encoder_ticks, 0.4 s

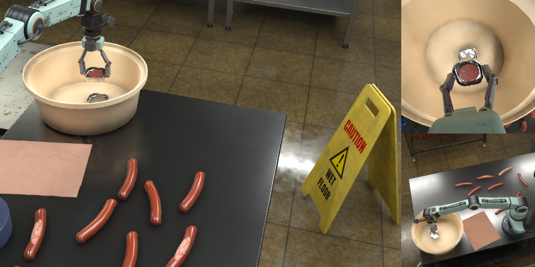R joints 8 68 4 41 12 71 -24, 539 -73 110, 0 0 -100, 10 -100 0, 58. Camera -684 -618 906, 78 15 -60, 23 -97 5
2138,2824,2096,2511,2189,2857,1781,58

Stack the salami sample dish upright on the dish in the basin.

2140,2847,2101,2515,2186,2828,1783,56
